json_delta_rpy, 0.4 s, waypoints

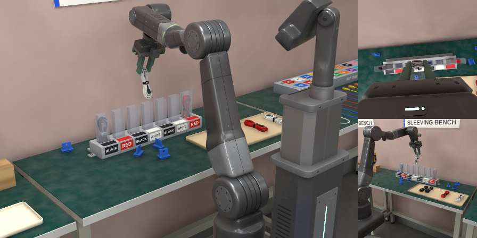R 667 -117 267, 41 0 -91, -1 -100 0, 31. Base. Camera -789 907 739, 73 -59 -35, -63 -77 -1

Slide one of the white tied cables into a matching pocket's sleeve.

{"arm": {"position": {"x": 5.6, "y": 0.6, "z": -2.0}, "rotation": {"roll": 0.1, "pitch": -0.2, "yaw": 0.1}, "grip": 0.21}, "base": {"forward": 0.0, "left": -0.7, "turn_left": 0.0}}
